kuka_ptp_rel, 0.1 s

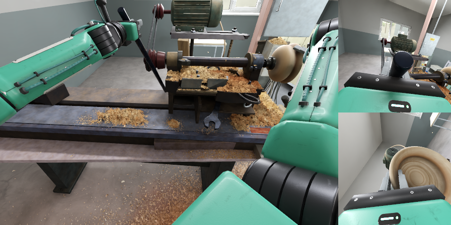R joints 152 62 95 59 125 98 -55, 296 -972 332, 97 -14 19, 10 -45 -89, 21. L joints 100 -14 -84 56 25 -13 -109, 693 -387 458, 52 -85 7, -85 -52 2, 22. Torso joints 596. Camera 116 -60 559, 59 -50 -63, -65 -76 0

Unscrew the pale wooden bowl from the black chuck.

R: PTP_REL {A1 -1.80, A2 -1.11, A3 -1.39, A4 -2.38, A5 -2.97, A6 -3.24, A7 8.43}
R: GRIP(43.8)
L: GRIP(0.0)
